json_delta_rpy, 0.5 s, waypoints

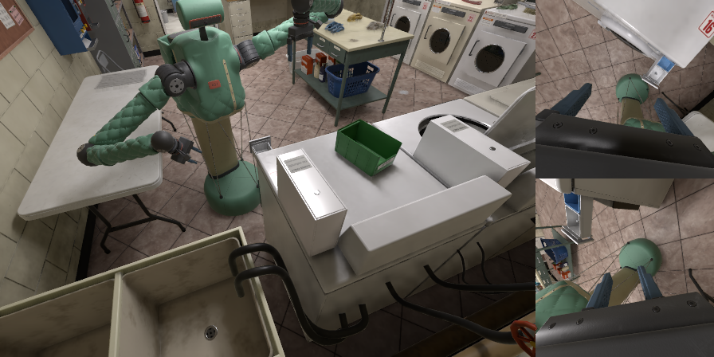R 445 -352 962, -14 56 -82, 28 -77 -58, 45. L 519 243 1287, 0 0 -100, 0 -100 0, 110. Camera 1363 -597 1713, -56 40 -73, 62 78 -5

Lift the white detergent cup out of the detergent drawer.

{"right": {"position": {"x": 17.2, "y": 162.1, "z": -47.9}, "rotation": {"roll": -14.2, "pitch": -2.1, "yaw": 29.6}}, "left": {"position": {"x": 0.6, "y": 0.8, "z": -0.2}, "rotation": {"roll": -0.1, "pitch": -0.1, "yaw": 0.0}}}
